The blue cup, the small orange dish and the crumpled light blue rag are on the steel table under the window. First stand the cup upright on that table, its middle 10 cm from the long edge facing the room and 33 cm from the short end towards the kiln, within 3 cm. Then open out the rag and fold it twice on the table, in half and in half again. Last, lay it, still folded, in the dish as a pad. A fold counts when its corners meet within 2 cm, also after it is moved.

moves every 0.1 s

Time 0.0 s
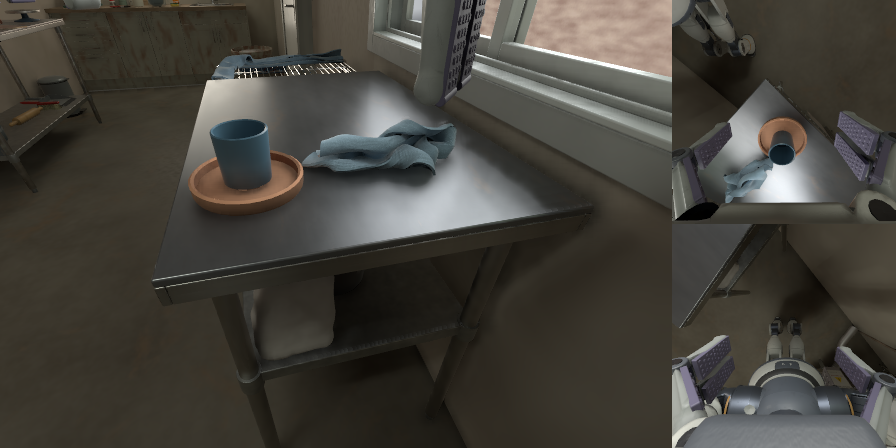C537 R526509282500600500585500447120e568478236 L442504332500600500415500553120e479474283 E531537

hold
L504504505502501498500
L509510512505503496500
L516517520509505493500
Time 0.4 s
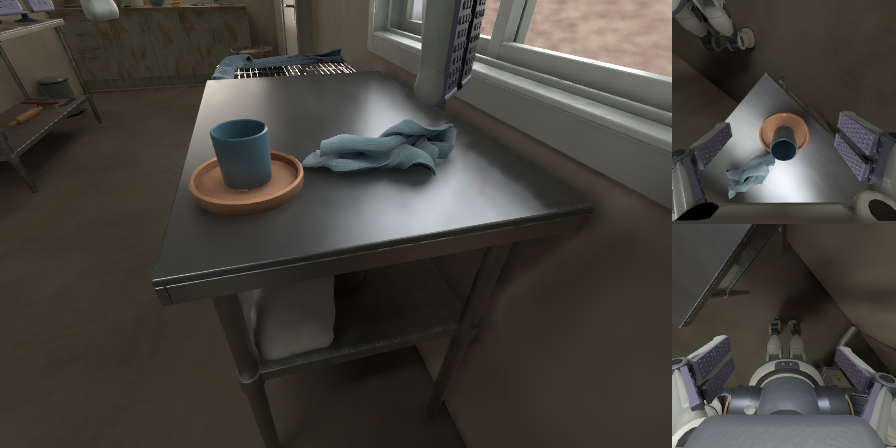C537 R526509282500600500585500447120e568478236 L444506336504600504417501555120e480474283 E531537

L520522527512506491500e509504500
L523524531513506490500e513509506
L525526533514507489500e512510507
L526527533514507489500e512512508
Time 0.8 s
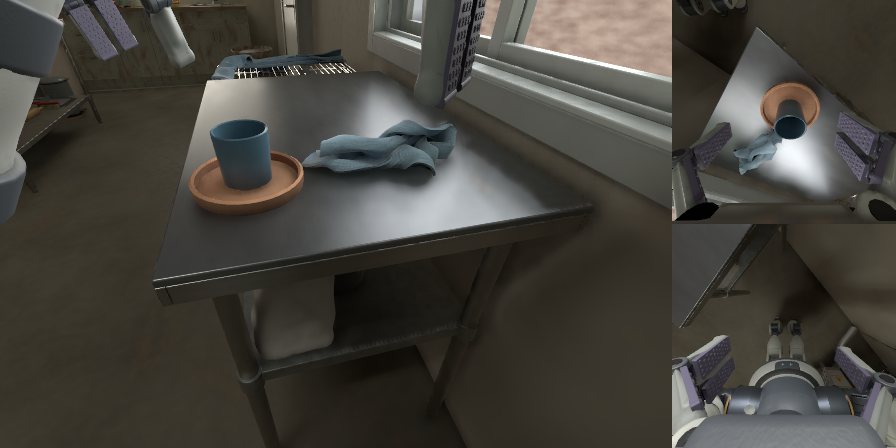C537 R526509282500600500585500447120e568478236 L454517348520596521423503563120e484477285 E531537

L525526532515507489500e511512509
L524525531515507489500e508509508
L523524530514506489500e504506507
L520521527512505490500e501504507
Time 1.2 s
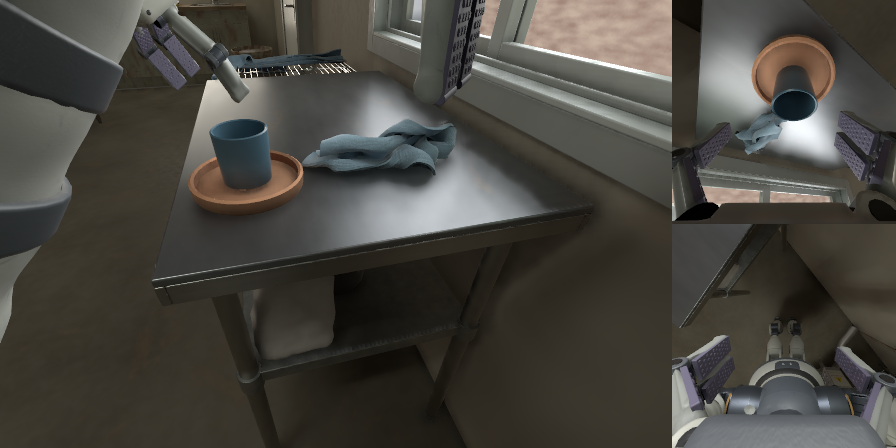C537 R526509282500600500585500447120e568478236 L464527360537586535429502571120e487481288 E531537

L516516521510504492500e500503506
L510510513507503495500
hold
hold
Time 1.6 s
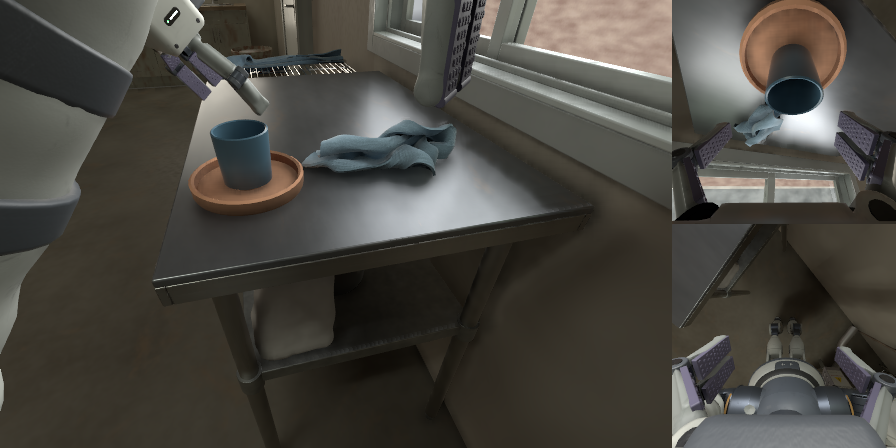C537 R526509282500600500585500447120e568478236 L468531365543581540432500573120e487482291 E531537

hold
L501510502
L501521504
L501529505
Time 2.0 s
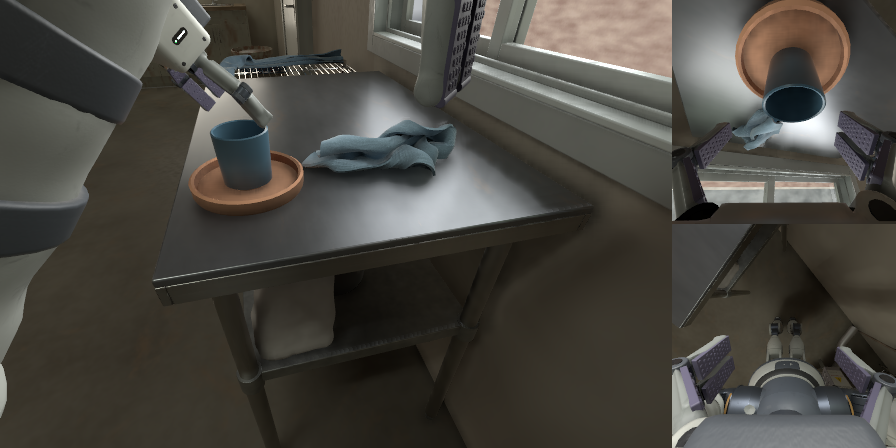C537 R526509282500600500585500447120e568478236 L468536366543581540432500573120e487483292 E531537

L501530506e504510510
L502531506e505512511
L502530505e504512511
L501527504
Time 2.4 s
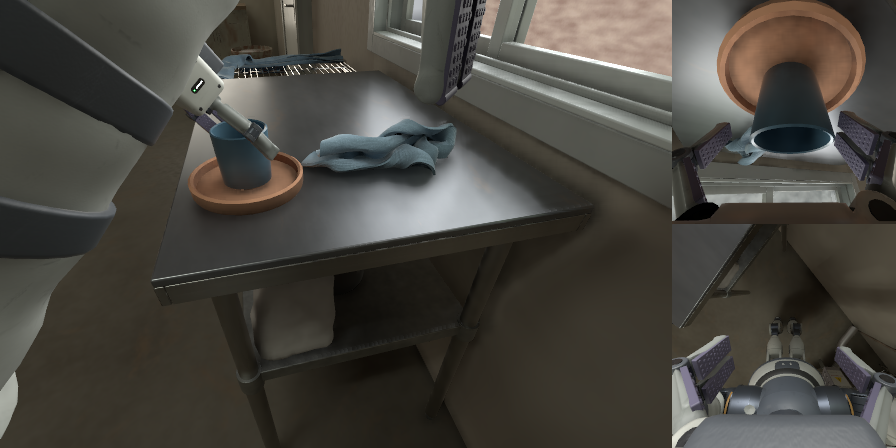C537 R526509282500600500585500447120e568478236 L469548368543581540432500573120e488487296 E531537

L501523504
L500514503
hold
hold
hold
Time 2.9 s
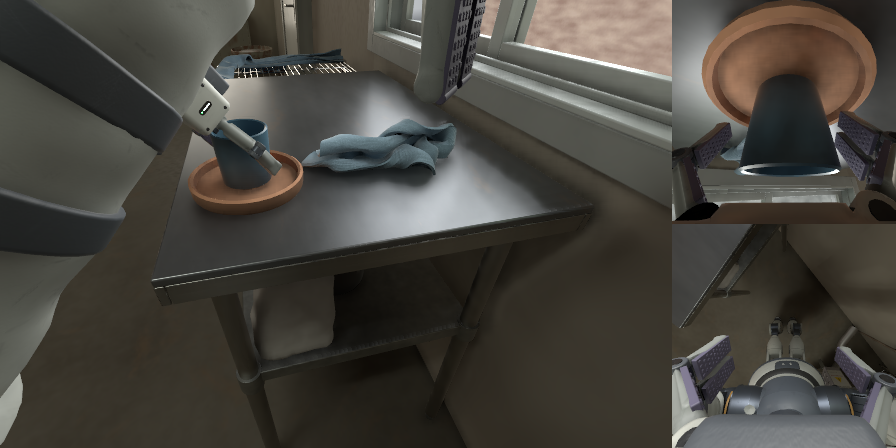C537 R526509282500600500585500447120e568478236 L469553369543581540432500573120e488489298 E531537

L500500500500500501460
L500500500500500501460
L500500500500500500460
hold
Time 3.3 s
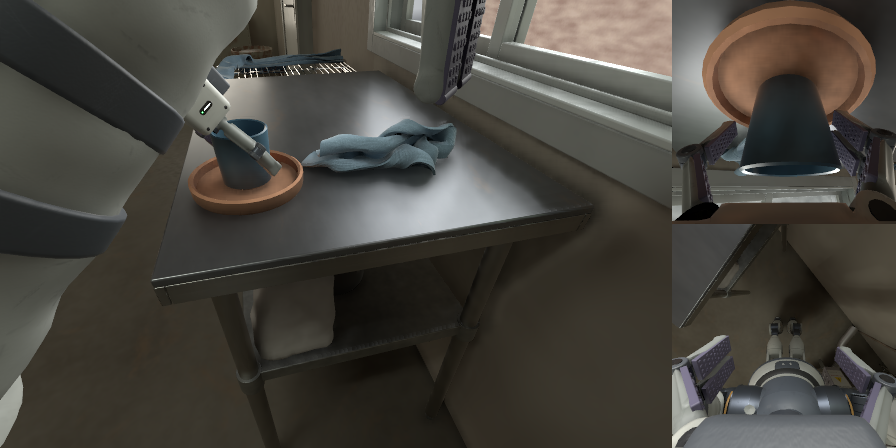C537 R526509282500600500585500447120e568478236 L469553369543581540432500573100e489489298 E531537

L500500500500500500460
L501500500500500500480
hold
hold
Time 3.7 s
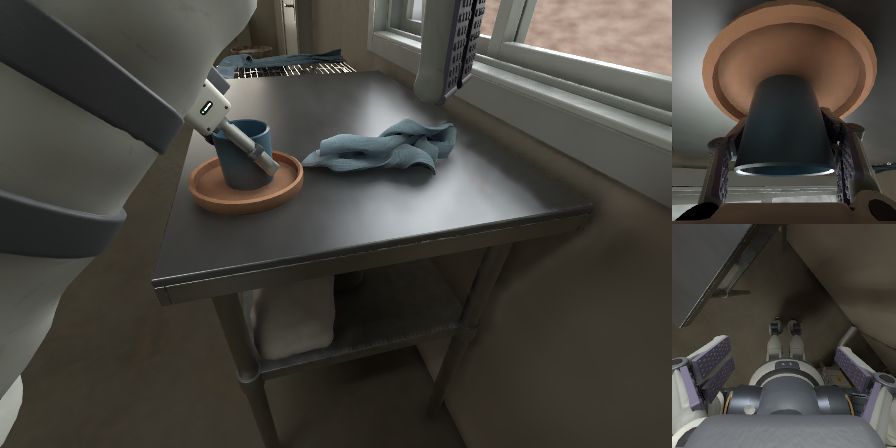C537 R526509282500600500585500447120e568478236 L469553369543581540432500573078e489489298 E531537

hold
hold
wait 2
L499488500
L499477501500499500500
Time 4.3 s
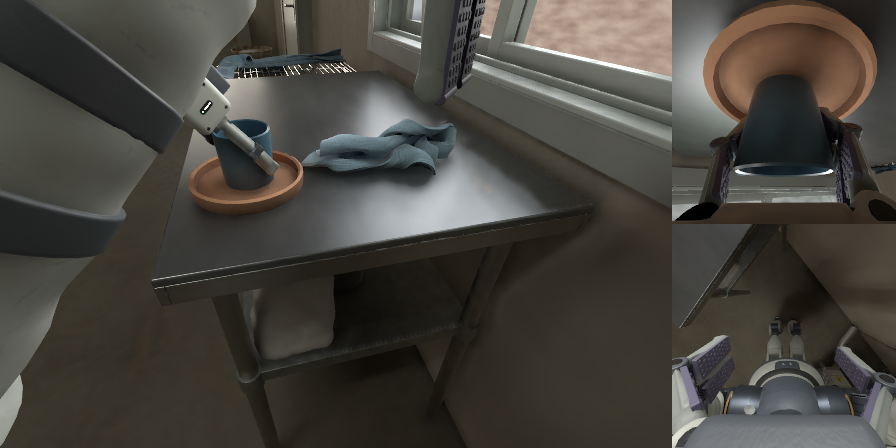C537 R526509282500600500585500447120e568478236 L469552369543581540432500573077e488488298 E531537

L496473511500496500500
L492478523500493500500e493501508
L486490538500490500500e489509520
L483499548501487500500e486514526
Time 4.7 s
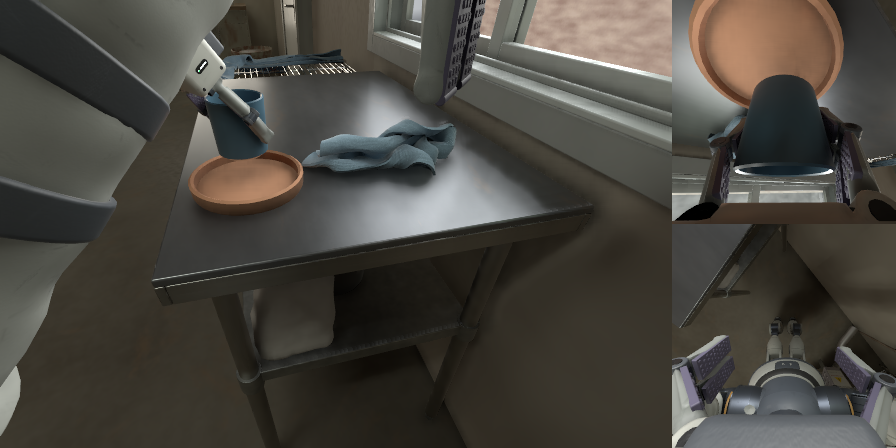C537 R526509282500600500585500447120e568478236 L466544378539582543426500567077e485489301 E531537

L482505552502485500500e485518528
L481506552502484500500e484520527
L483509546502486500500
L487514536502489500500
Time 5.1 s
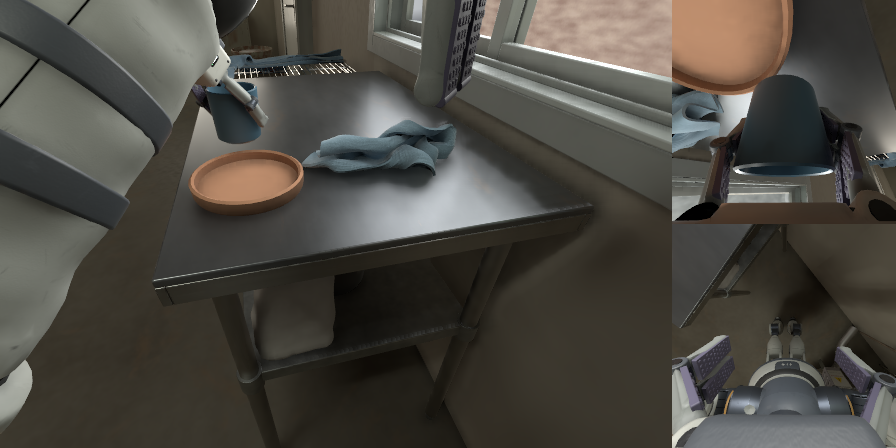C537 R526509282500600500585500447120e568478236 L459547398529582549414500551077e478497313 E531537

L493518521502493500500
L497519508
L499513501
hold
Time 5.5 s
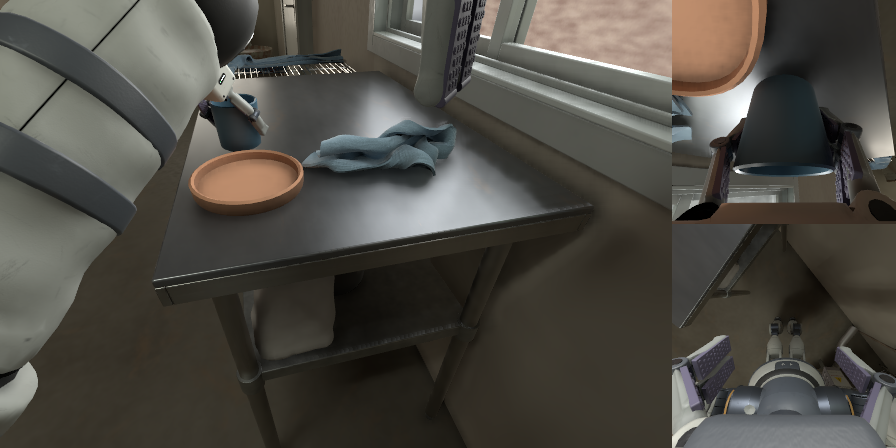C537 R526509282500600500585500447120e568478236 L457554404527581553411500545077e477501316 E531537

hold
hold
L500501499
L500503499
L500505500
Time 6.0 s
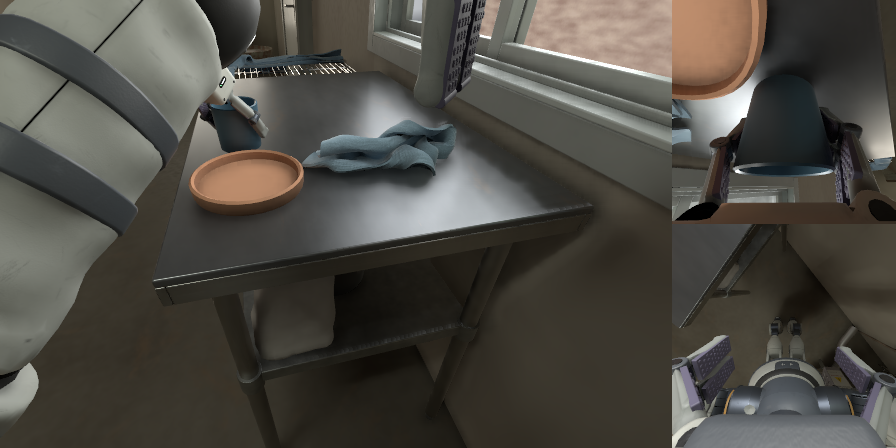C537 R526509282500600500585500447120e568478236 L457554404526581553411500545077e477501316 E531537

L500505500
L500506500
L500499500
hold
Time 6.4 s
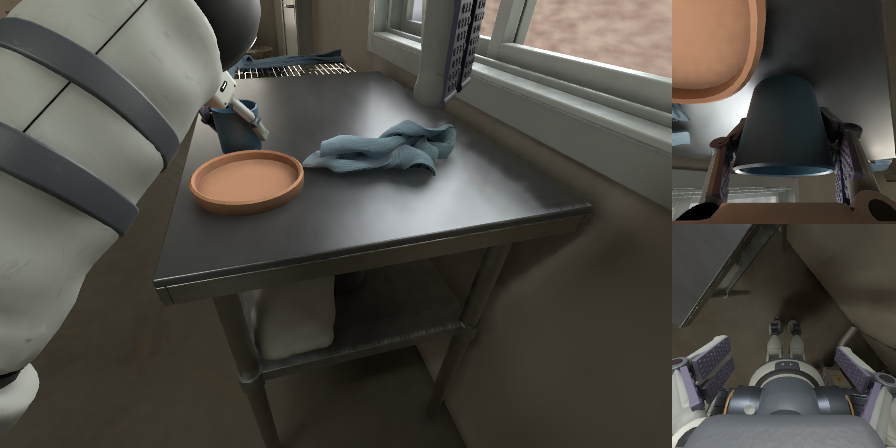C537 R526509282500600500585500447120e568478236 L457556404526581552411500545077e477502317 E531537

L500499500
hold
hold
hold
L500500500500500500530
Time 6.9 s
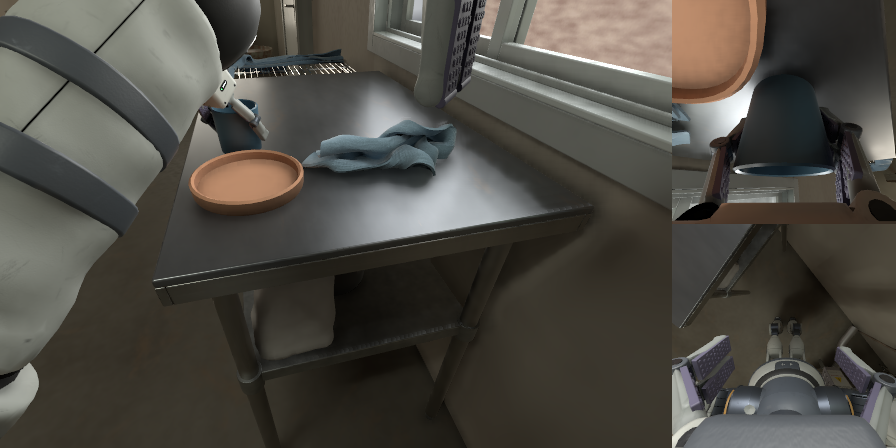C537 R526509282500600500585500447120e568478236 L457556404526581553411500545077e477501316 E531537

hold
hold
hold
hold
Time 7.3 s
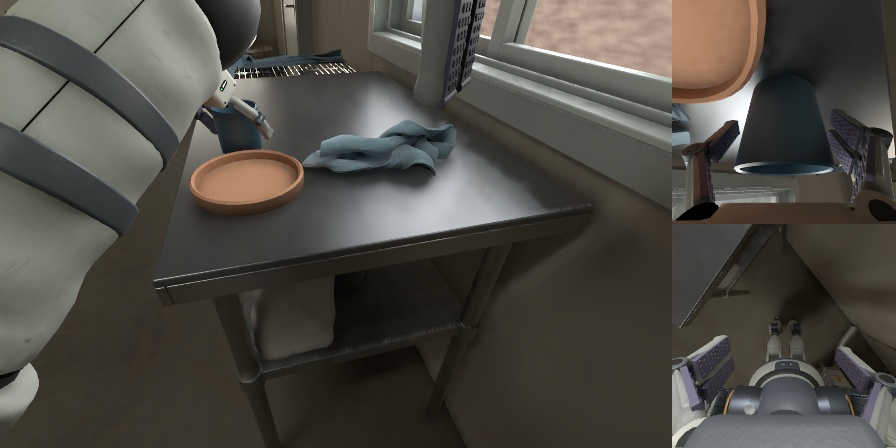C537 R526509282500600500585500447120e568478236 L457555404526581553411499545108e477501316 E531537

hold
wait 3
L500493498
L499482496
L497470494
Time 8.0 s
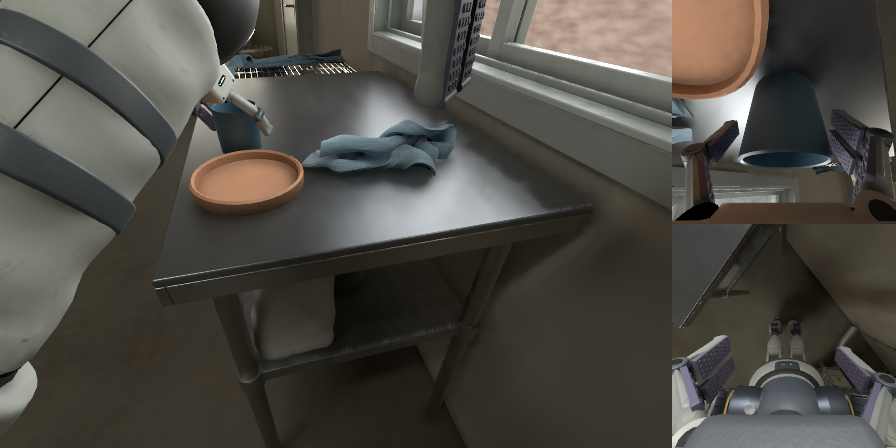C537 R526509282500600500585500447120e568478236 L457552403526581553411500545108e477500315 E531537

L496463494
L497460493e495487494
L499459493500501500500
L507461496502504502500
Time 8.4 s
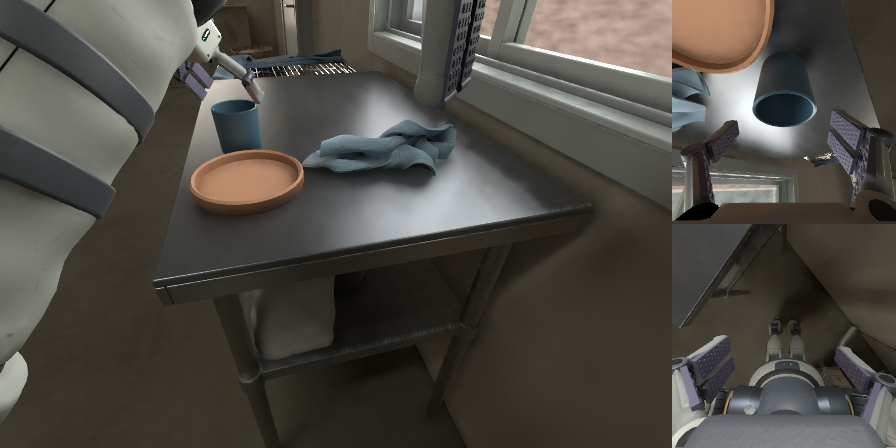C537 R526509282500600500585500447120e568478236 L456536400526581553411499546108e475494312 E531537

L516464500504508505500
L524468503506511508500
L528472504507513509500
L527476504507513508500
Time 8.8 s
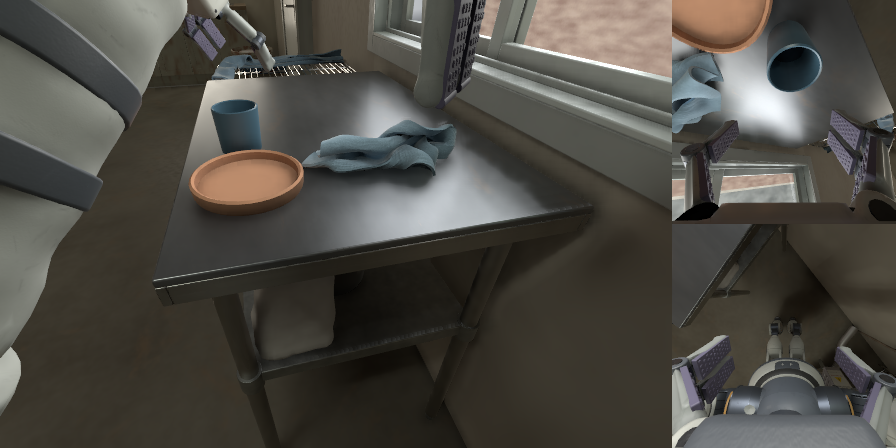C537 R526509282500600500585500447120e568478236 L464523401526579555419487557108e476490308 E531537

L526477505507512508500
L521481504506510506500e504500498
L516486503505508505500e504502500
L509492502
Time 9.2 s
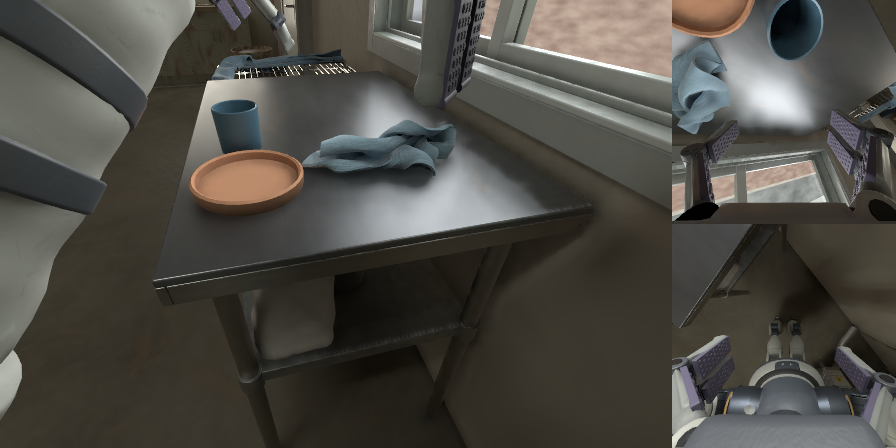C537 R526509282500600500585500447120e568478236 L473515402527577558430475567108e478490307 E531537

L504497501501502501500
hold
hold
hold
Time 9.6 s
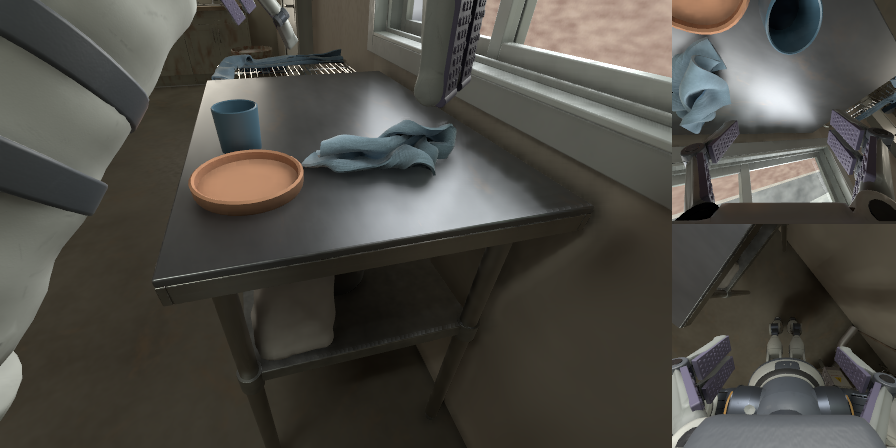C537 R526509282500600500585500447120e568478236 L474514402527577558431473568108e478490307 E531537

L501502499499500499500
L504504498498500498500
L508508496496501496500e497497499
L513512494493501495500e494495499
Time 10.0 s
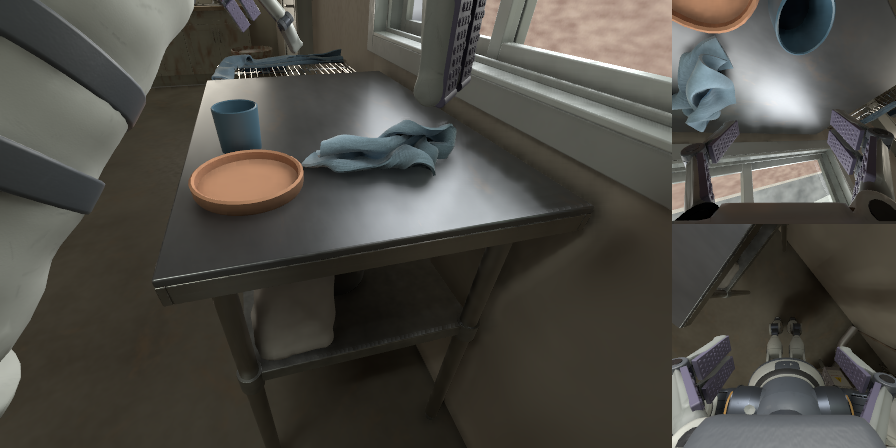C537 R526509282500600500585500447120e568478236 L476516401531578554431479569108e478490307 E531537

L517514491491502494500e492495499
L523515488489503492500e491495499
L528514484487504491500e490495498
L533510480487504491500e489491498
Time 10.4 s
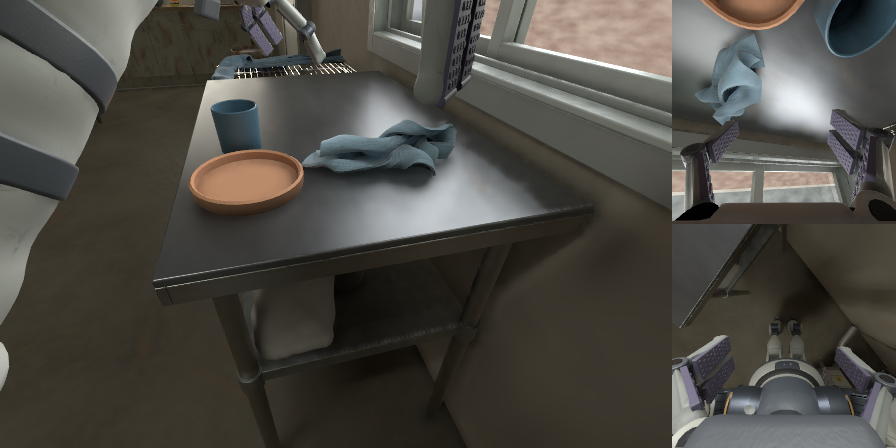C537 R526509282500600500585500447120e568478236 L487522395541582540433498574108e474488307 E531537

L538507476486506491500e489493496
L542502473487507491500e487492497
L539498473489508495500e486492497
L525500482496509503500e486493497
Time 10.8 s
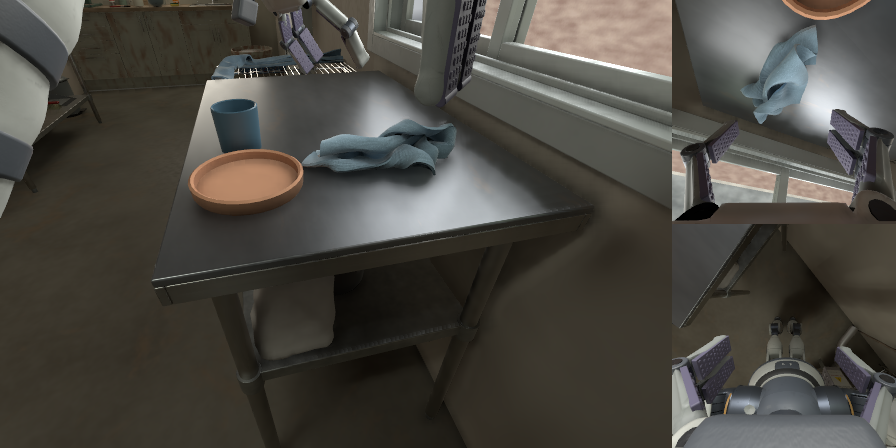C537 R526509282500600500585500447120e568478236 L502523385551583522441516579108e470484305 E531537

L505505499507509513500e487493498
L488510517517509520500e489495499
L481507527523511524500e491496499
L483501529524514525500e491498500
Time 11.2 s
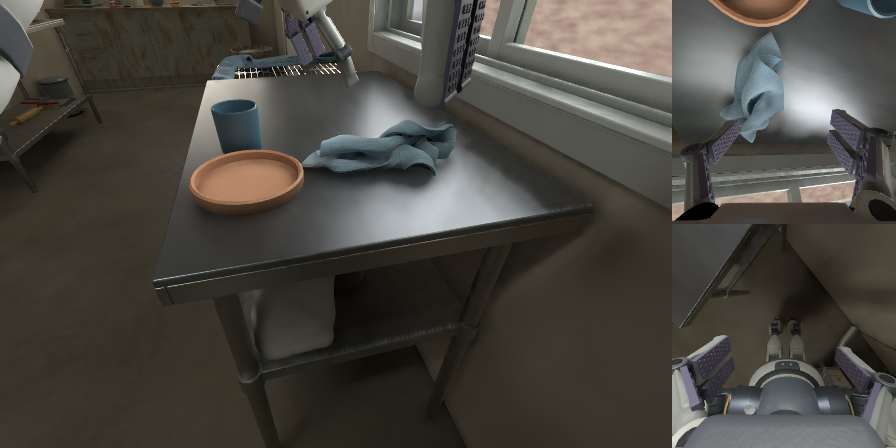C537 R526509282500600500585500447120e568478236 L498526392531588537453480586108e465482305 E531537

L490496523522518523500e489498501
L498498514517521520500e486500503
L504501505511522517500e483502505
L507500499508522514500e480503507
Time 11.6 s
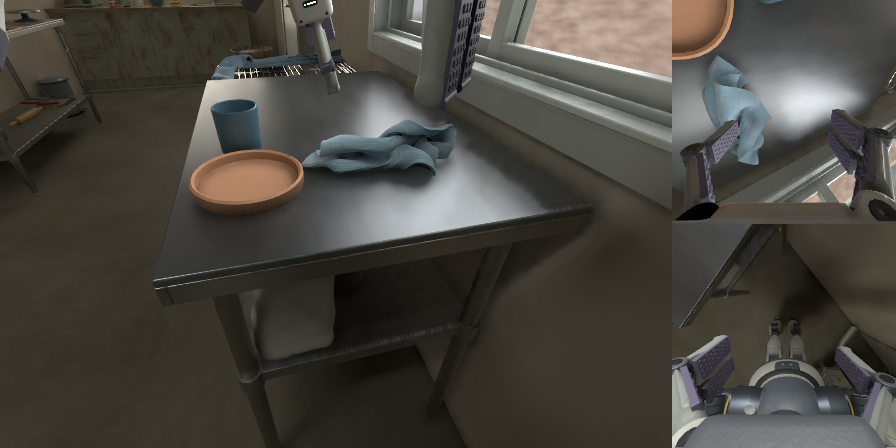C537 R526509282500600500585500447120e568478236 L498526396521585549489453587108e460482307 E531537

L506494497507520512500e479504507
L504490499508518510500e480505507
L503484502509516508500e482504505
L501482503509513507500e484504504
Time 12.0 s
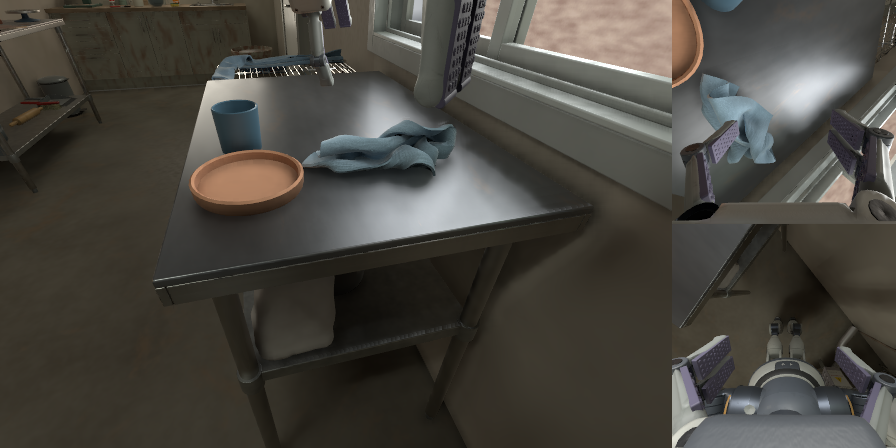C537 R526509282500600500585500447120e568478236 L500521396523582553518443580108e452484309 E531537

L500482503509510505500e486504503
L499484503508507504500e488503502
L498487503506505503500e491503502
L499490502504503501500
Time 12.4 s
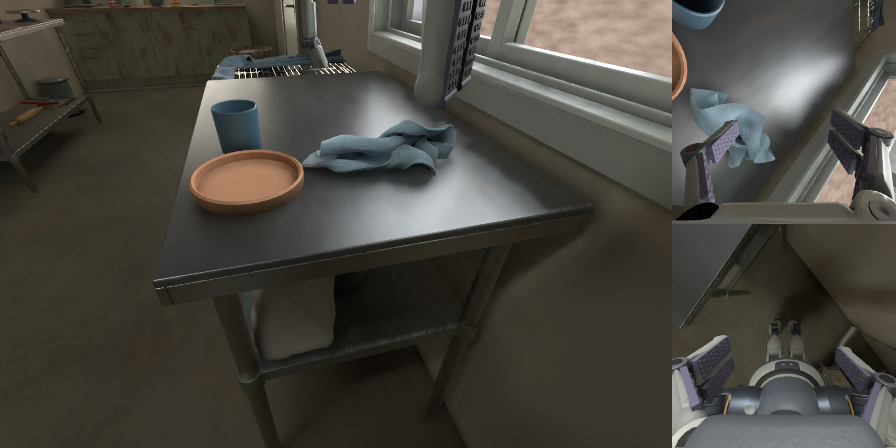C537 R526509282500600500585500447120e568478236 L500514397524577559528436572108e447485311 E531537

L500497501
hold
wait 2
R499500500
R495502501500498503500
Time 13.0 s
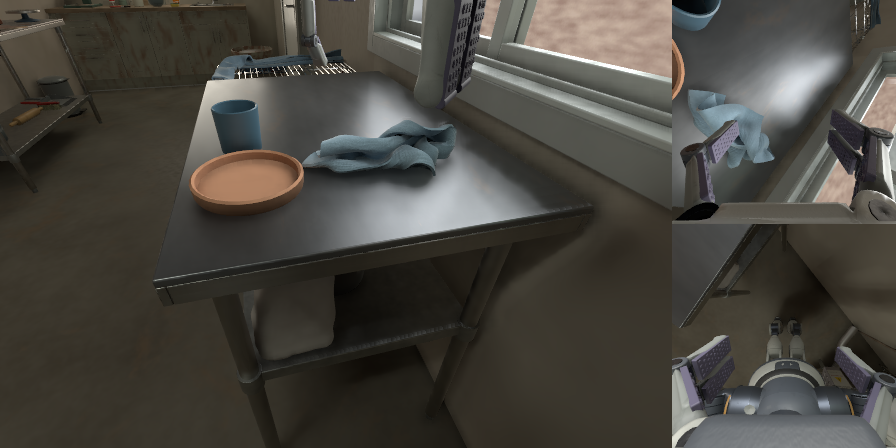C537 R526509282500600500585500447120e568478236 L500514397524577559528436571108e446485311 E531537

R488504503500496507500
R480506505501493511500e503502501
R472507507502490516500e503502500
R463506509503489521500e505503501
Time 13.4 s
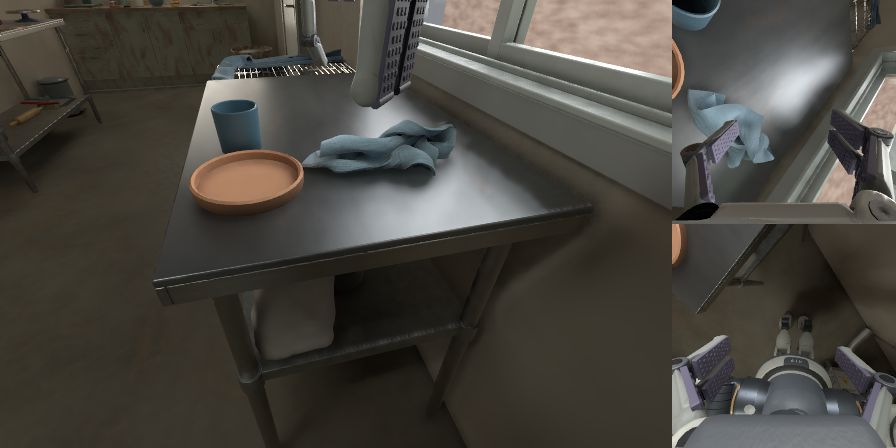C537 R518512284485599501589514455120e569479237 L500514397524577559528436571108e446485311 E531537

R457504510504489525500e507506504
R452499512505489530500e509506503
R450494514507491534500e511508504
R450486519509494536500e512509504
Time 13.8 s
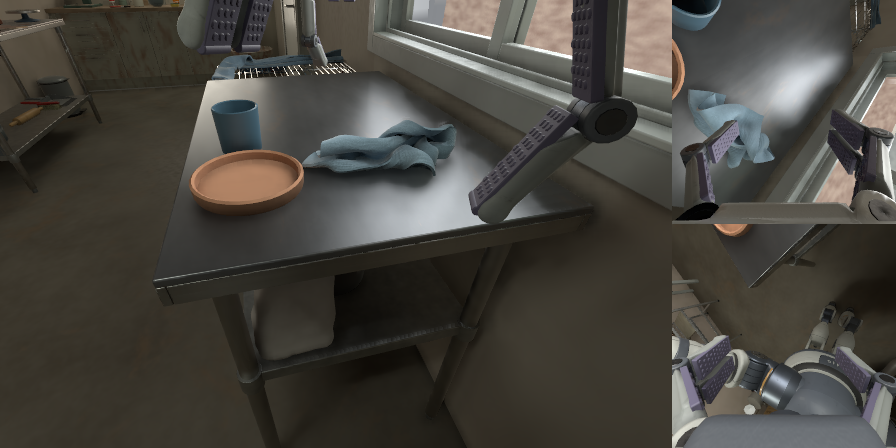C537 R499512289449586503582550471120e571481239 L500514397524577560528436571108e446485310 E531537

R453479525511499538500e512510504
R461473533513504538500e512510504
R473470541514511537500e514511504
R487470549513518534500e513511504
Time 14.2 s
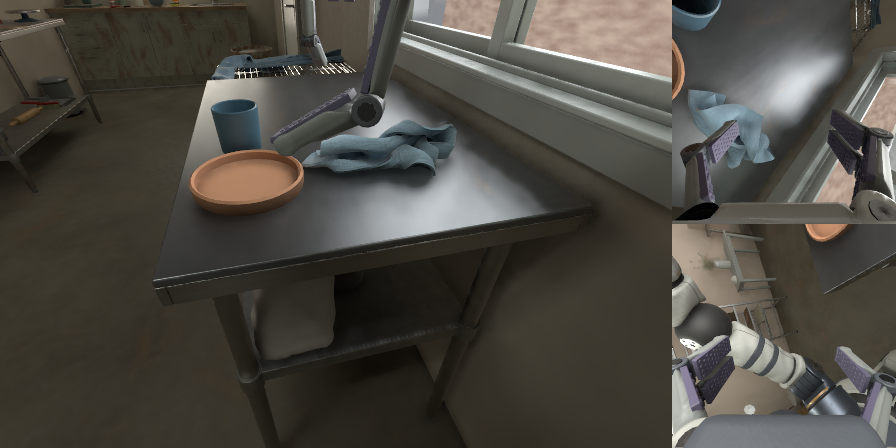C537 R483502302414549517546587482120e575485241 L500514397524577560528436571108e446485310 E531537

R503476557512524530500e513512504
R519486562510529524500e513513504
R535497565508534518500e512512503
R547512562504537512500
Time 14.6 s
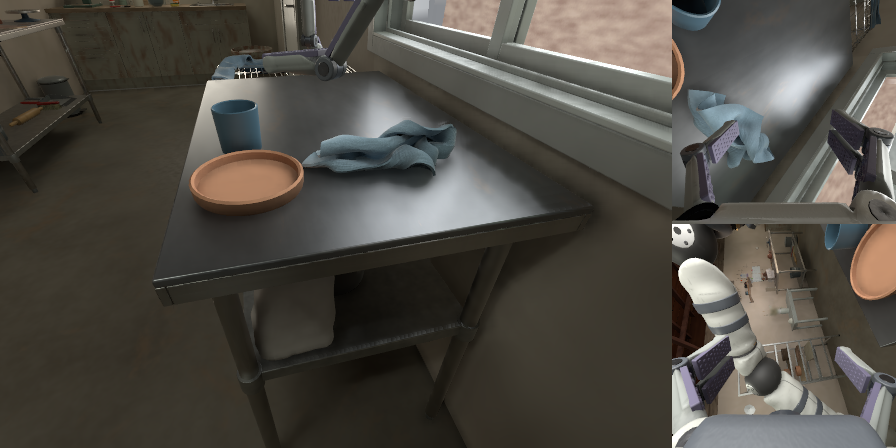C537 R489495326417513555507599486120e579489243 L500514397524577559528436571108e446485310 E531537

R556525556500538506500e510511503
R561535547497537500500e510510502
R563544535493534495500e507508502
R561549523490531492500e506508502
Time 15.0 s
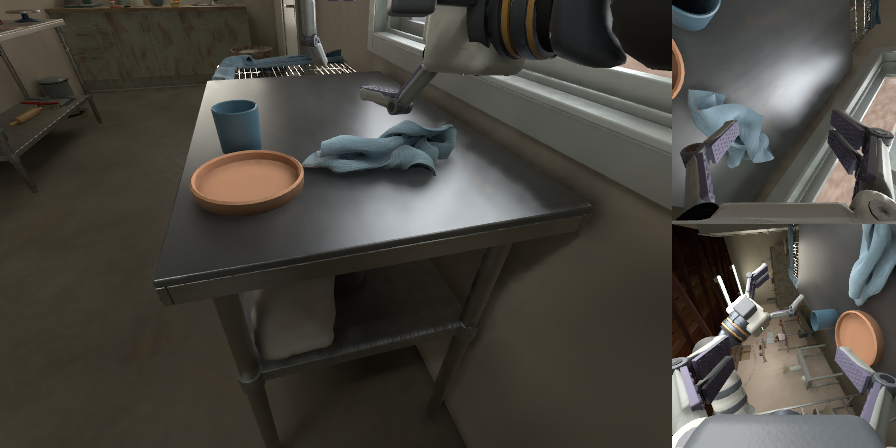C537 R513508345453514587496598482120e584494244 L500514397524577560528436571108e446485311 E531537

R557549513489528491500e505506501
R550545506489523490500e504505501
R541538500490518491500e502503501
R532531497491514492500e501501500
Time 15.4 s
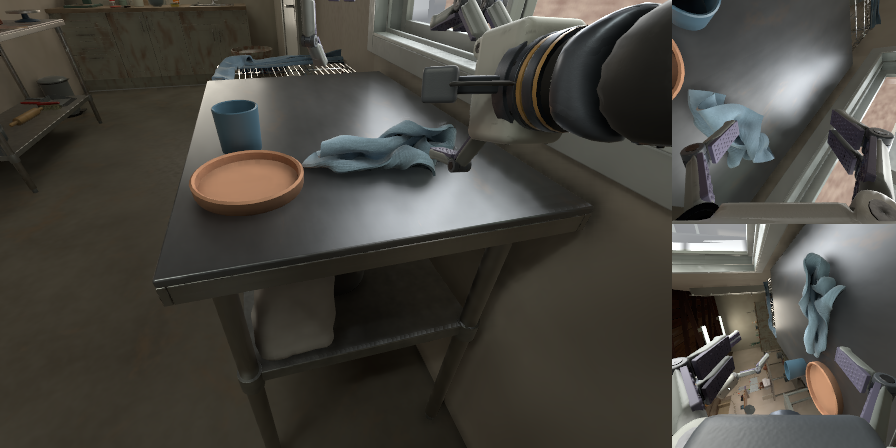C537 R533526348485531594500595469120e586497244 L500514397524577559528436571108e446485311 E531537

R521521497493510494500e500501501
R512512498495506497500
hold
hold
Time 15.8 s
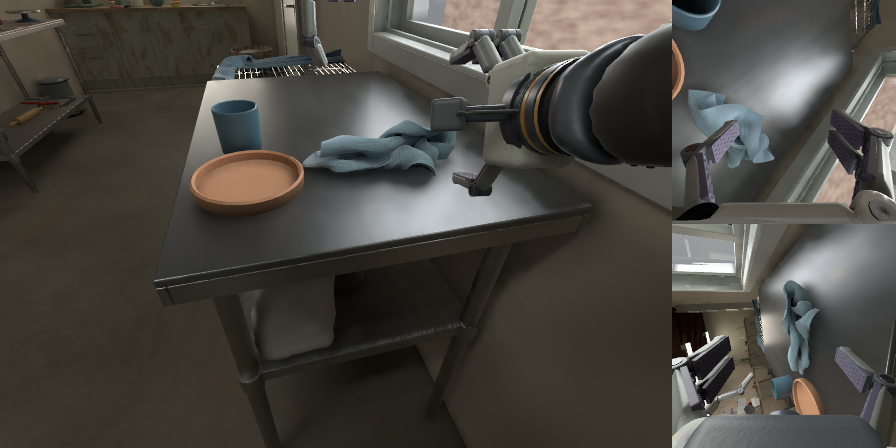C537 R539532347495537593502593463120e586498245 L500514397524577559528436571108e446485311 E531537

R500500500
hold
R500500500500500500460
R500500500500500500460
R500500500500500500460
hold
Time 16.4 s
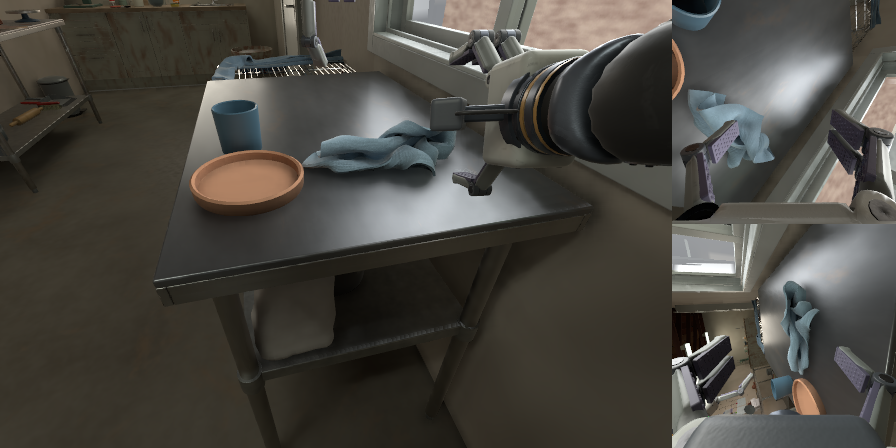C537 R539532347495538593502593462114e586497245 L500514397524577559528436571108e446485311 E531537

hold
R500500500500500500460
R500500500500500500468
hold
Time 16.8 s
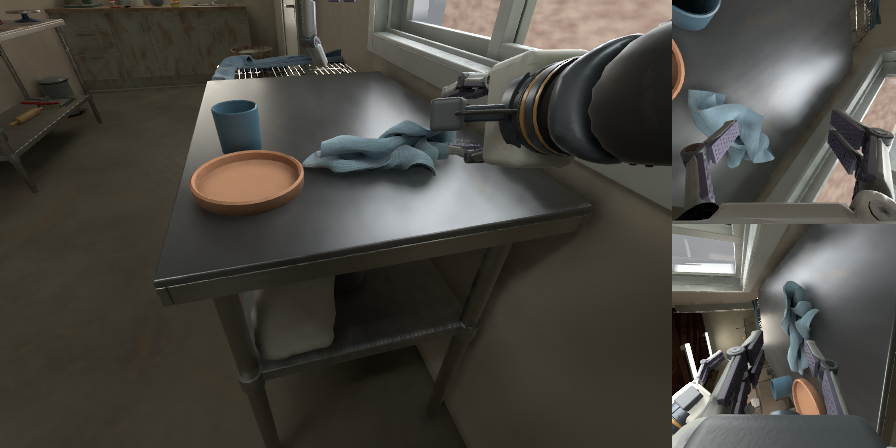C537 R539532347495538593502593462050e586497245 L500514397524577559528436571108e446485311 E531537

hold
hold
hold
R502507505501497500500
R504516511503494500500
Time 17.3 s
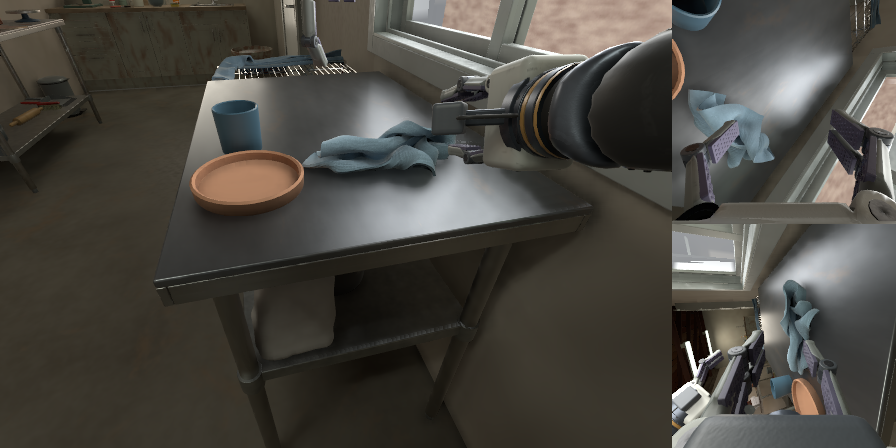C537 R539534348493537593503593463050e587498245 L500514397524577560528436571108e446485311 E531537

R506523515504491500500
R505524515504490501500
R505524516504490501500
R505525516504491501500
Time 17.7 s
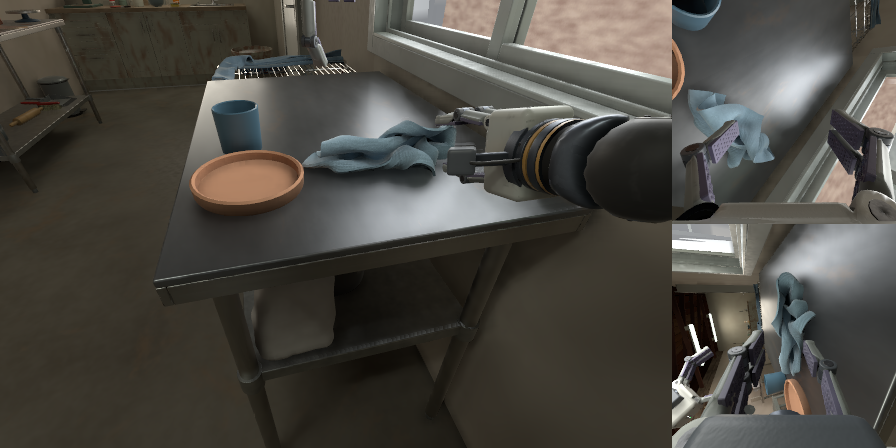C537 R541544355480532593507595469050e591510248 L500514397524577560528436571108e446485311 E531537

R504524517504491501500
R501523517504492501500
R498520517503494501500
R496518518503496501500
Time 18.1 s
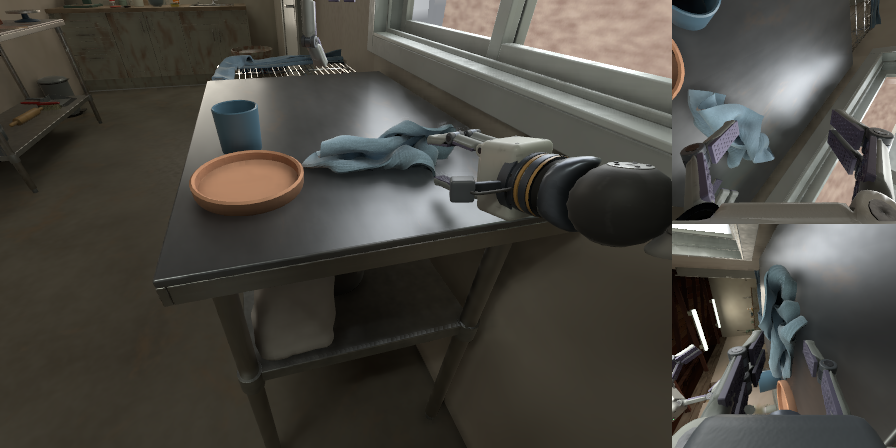C537 R542553362471527592508596474050e592522252 L500514397524577560528436571108e446485311 E531537

R495512518502497500500
R493506518
R493501518
R493500518
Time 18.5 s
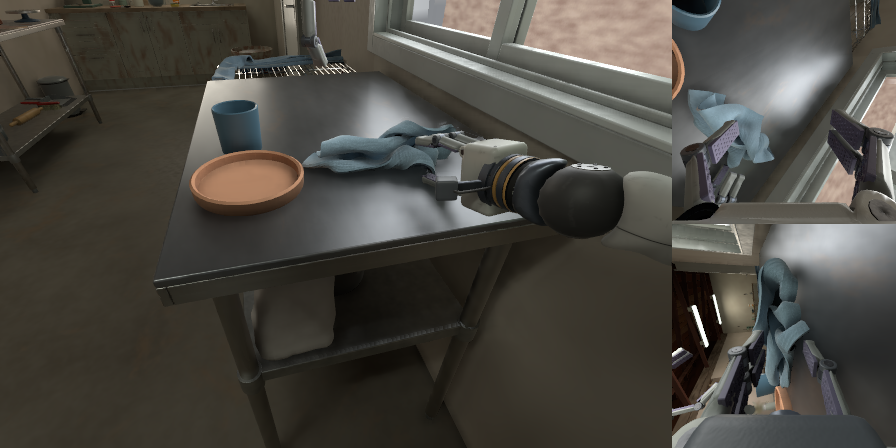C537 R540556370469526591509596475050e587526257 L500514397524577560528436571108e446485311 E531537

R494500517
R494500517
R495499511
hold
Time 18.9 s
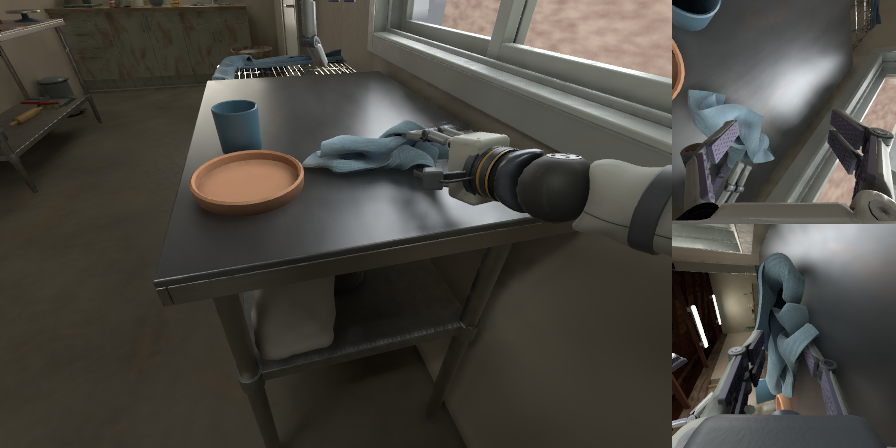C537 R537556375469526591509596475050e581526261 L500514397524577559528436571108e446485311 E531537

R500499501
hold
hold
R499500500501500500460
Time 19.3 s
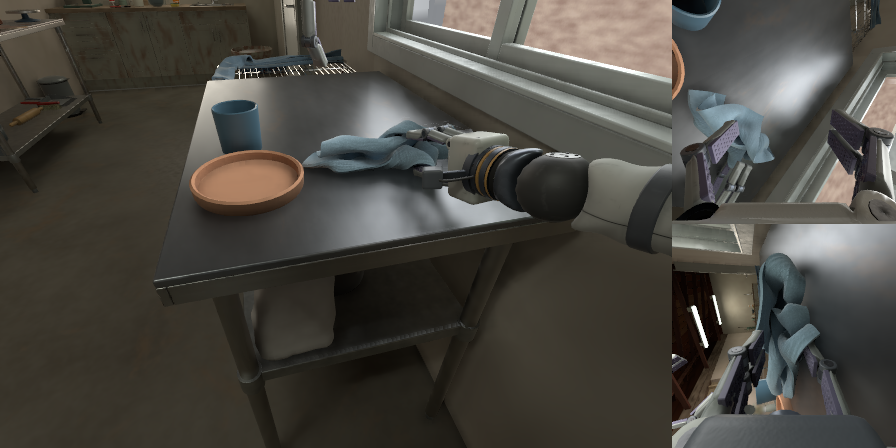C537 R537556375469526591509597475050e581526262 L500514397524577559528436571108e446485311 E531537

R500500500501500500460
R500500500500500500460
hold
R499500500500500500460
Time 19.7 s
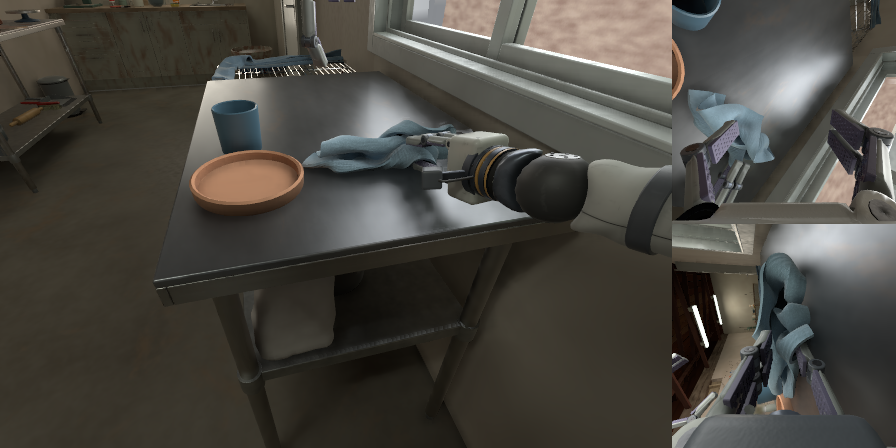C537 R537556375469526592509597476018e581527262 L500514397524577559528436571108e446485311 E531537

R500500500500500500470
hold
hold
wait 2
R501494499500501501500 L498500495500498497460
